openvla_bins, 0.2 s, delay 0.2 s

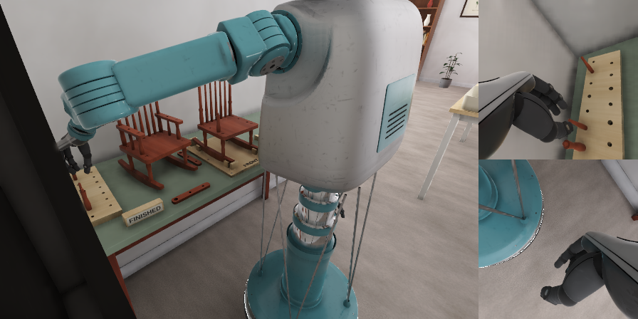R 450 261 1176, 50 87 -2, -56 34 76, 24, tips 15 19 124, 16 74 126, 6 43 74. L -475 29 764, 1 87 49, 99 6 -12, 22, tips 15 -28 124, 24 -66 125, 6 -65 125. Base. Camera 1260, 0 -87 -49

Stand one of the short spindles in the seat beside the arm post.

128 128 128 128 128 128 65 128 128 128 128 128 128 128 128 128 128 128 128 127 126 127 60 128 128 128 128 128 128 128 128 128 128 128 128
